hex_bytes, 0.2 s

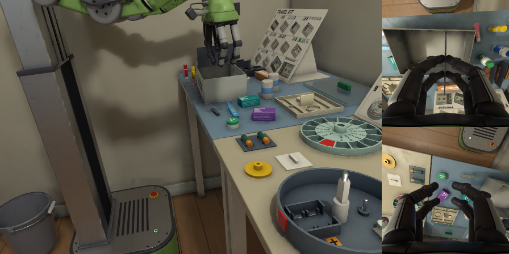R 71 150 749, 0 100 1, -37 0 93, 24, tips 18 -20 147, 18 20 147, -18 20 147, -18 -19 146. L 69 172 1127, 0 100 0, -9 0 100, 0, tips 18 6 146, 18 -7 146, -18 -7 146, -18 7 146. Base. Camera 1147, -4 41 91, 99 11 0

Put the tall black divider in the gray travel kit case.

800800800800800800CE080080080080080080080080080080080080080380E88C7F380980EFFF800800800800800800800800800800800800800800800
